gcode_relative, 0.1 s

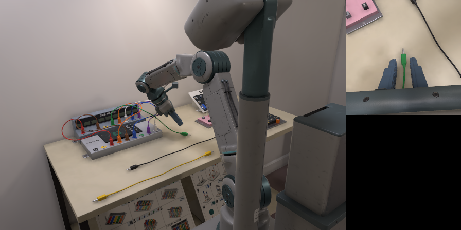R 534 -92 73, -24 -51 -83, -91 41 1, 22. Base. Camera -393 517 570, 78 -49 -39, -55 -84 -5

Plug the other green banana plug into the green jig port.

G91 G1 X-2.1 Y-3.8 Z-10.2
